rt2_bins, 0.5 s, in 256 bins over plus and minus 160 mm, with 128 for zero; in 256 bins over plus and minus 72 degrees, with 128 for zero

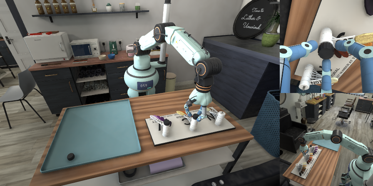R 656 115 111, 0 0 -100, -100 8 0, 36, tips 0 -26 146, 22 13 146, -23 13 147. Base. Camera 1086 -251 567, -83 16 -53, 22 98 -3

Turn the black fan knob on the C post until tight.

0 128 128 128 128 128 131 209 128 132 128 125 126 128 132 125 128 128 128 128
